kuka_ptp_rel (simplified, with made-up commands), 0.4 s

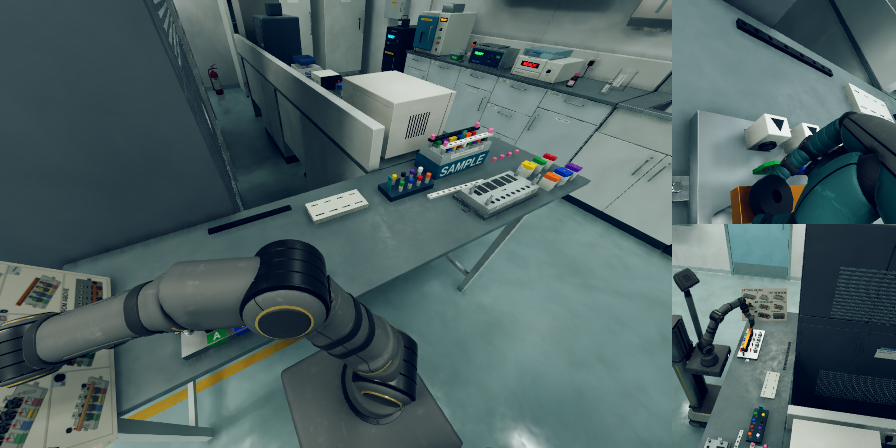R joints -47 26 25 83 -44 89 121, 333 348 105, 1 2 -100, 74 -67 -1, 14, tips 10 21 104, 15 58 106, 6 37 53. Torso joints 491. Base. Camera 11 124 584, 62 -32 -72, -45 -89 0

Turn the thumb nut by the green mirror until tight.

PTP_REL {A1 9.90, A2 -17.87, A3 4.50, A4 23.99, A5 -3.72, A6 -33.16, A7 -33.72}
GRIP(22.4)
SET_thumb({thumb_x 0.7, thumb_y -8.9, thumb_z 0.1})
SET_index({index_x 0.0, index_y 8.8, index_z 0.3})
SET_middle({middle_x 0.0, middle_y -1.0, middle_z 3.1})
